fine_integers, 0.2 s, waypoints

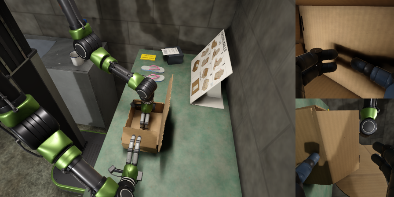R 471 -167 123, 1 100 6, 0 -6 100, 94, tips 0 -55 147, 12 56 148, -12 55 147. L 474 0 12, 0 -52 -85, 1 85 -52, 20, tips 0 18 129, 12 -19 131, -12 -19 130. Base. Camera 577 -499 804, -12 65 -75, 98 17 0
47134,-16732,12340,89,21470,22856,9401,0,-5524,14664,1152,5644,14756,-1151,5530,14746,47432,-41,1190,97,30209,-8484,2011,0,1808,12854,1152,-1912,13101,-1151,-1912,13015,0,0,0

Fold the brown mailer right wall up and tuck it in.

47286,-16316,11596,110,21185,23136,8195,0,-4824,14664,1152,4944,14756,-1151,4830,14746,47304,-60,431,121,30216,-8662,3657,0,3502,13553,1152,-1901,13108,-1151,-1901,13023,3,11,4
